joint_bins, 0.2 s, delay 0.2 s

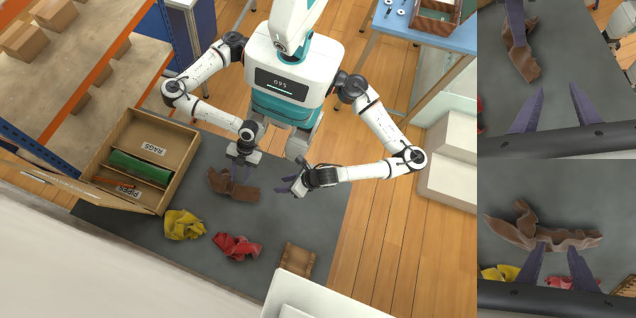R joints 93 20 -99 114 -116 82 -86, 454 -22 881, 42 3 -91, -7 100 0, 42. L joints 68 62 -70 119 -83 70 -48, 401 145 896, 4 -49 -87, -98 16 -13, 50. Torso joints 327. Base. Camera 798 172 1983, -36 -20 -91, -44 90 -2

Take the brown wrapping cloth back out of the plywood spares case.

123 127 124 122 123 123 126 84 128 128 128 128 128 128 128 99 128 128 128 128
